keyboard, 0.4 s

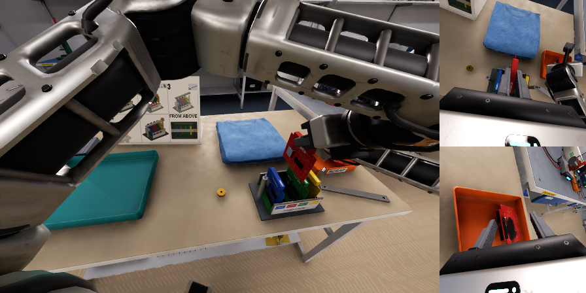R 430 371 441, 50 58 65, 70 -71 10, 70. L 192 206 261, -10 74 66, 99 0 15, 11. Base. Head 16 40. Camera 443, 0 64 76, 100 0 0

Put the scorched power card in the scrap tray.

R> a7 r10 s10 L> x11
